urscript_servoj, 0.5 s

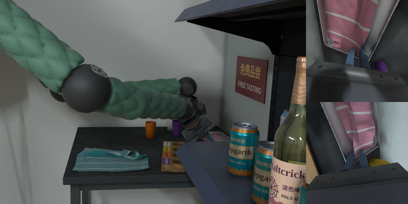R joints 50 24 -73 72 -159 52 -23, 974 -94 826, 65 3 -76, 76 -11 65, 15. L joints 38 -7 -3 57 -10 -78 91, 1002 128 829, 30 7 -95, -95 11 -30, 15. Torso joints 876. Base. Camera 415 -1288 1228, 26 95 -18, 97 -26 3
servoj([0.8808, 0.4148, -1.2686, 1.2601, -2.7833, 0.9109, -0.3946]) # right
rq_move(220) # right
servoj([0.6651, -0.1255, -0.0498, 0.9942, -0.1717, -1.3553, 1.5908]) # left
rq_move(220) # left
set_torso([0.876])
set_base([0.000, 0.000, 0.0000])

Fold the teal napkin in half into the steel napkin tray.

servoj([0.8746, 0.4591, -1.2634, 1.3810, -2.7926, 0.9845, -0.3668]) # right
servoj([0.6011, -0.1315, -0.0545, 1.1392, -0.1794, -1.4359, 1.5777]) # left
set_base([0.000, 0.000, -0.0001])
